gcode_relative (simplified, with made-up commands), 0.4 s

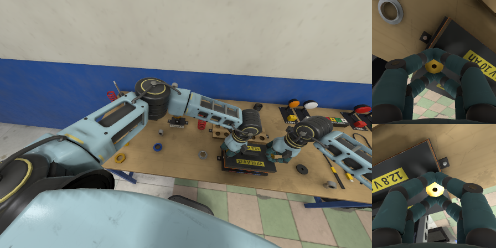R 444 -276 907, 0 0 -100, -18 -98 0, 0, tips 19 -4 131, 19 7 131, -19 8 130, -19 -2 130. L 406 -94 906, -1 0 -100, 69 -72 0, 0, tips 19 3 129, 19 -4 130, -19 -3 129, -19 5 130. Base. Camera 124 22 1446, 55 19 -81, 32 -95 0

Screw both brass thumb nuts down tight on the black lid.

T1 G91 G1 X-0.4 Y0.3 Z-0.1 A0.1 B0.0 C-47.2 S0.0
T2 G91 G1 X0.0 Y0.3 Z-0.2 A0.4 B-0.2 C-47.5 S0.0
